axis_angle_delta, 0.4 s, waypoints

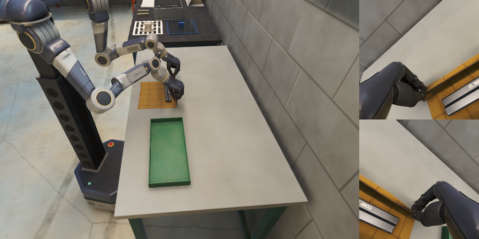R 508 55 911, 0 0 -100, 97 26 0, 0, tips 16 36 125, 23 49 125, 8 49 127, -10 41 57, -21 41 51. L 450 261 915, 0 0 -100, -97 -26 0, 0, tips 15 -38 125, 23 -49 125, 2 -47 125, -10 -41 57, -21 -41 52. Base. Camera 710 -865 1630, -14 72 -68, 98 19 -1

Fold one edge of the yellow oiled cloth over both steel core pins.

right position: -4.7 -1.4 -0.6; rotation: -0.59 0.81 -0.03 0.3; gripper: 0.0; thumb: 0.2 2.5 -1.0; index: -0.3 -1.1 -0.5; middle: -0.4 -1.2 -0.7; ring: 0.0 0.2 -0.1; little: 0.0 0.1 -0.1
left position: -5.0 -1.4 -0.7; rotation: -0.49 0.86 -0.18 0.2; thumb: 0.3 -2.2 -0.9; index: -0.2 1.0 -0.4; middle: 0.3 0.9 -0.5; ring: 0.0 -0.2 -0.1; little: 0.0 -0.1 -0.1
base: 0.0 0.0 0.0
